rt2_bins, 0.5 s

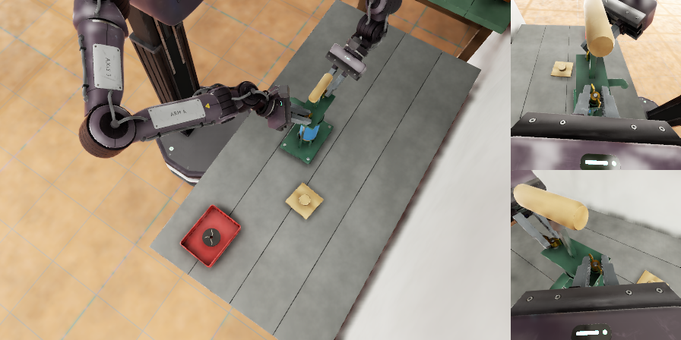R 521 -57 1016, 68 48 -56, 59 -81 1, 18. L 522 51 1015, -13 -82 -56, -99 15 1, 17. Base. Camera 697 -558 1974, -20 28 -94, 83 56 -1

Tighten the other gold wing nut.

0 129 129 128 128 128 127 139 128 129 128 127 128 128 140 128 128 128
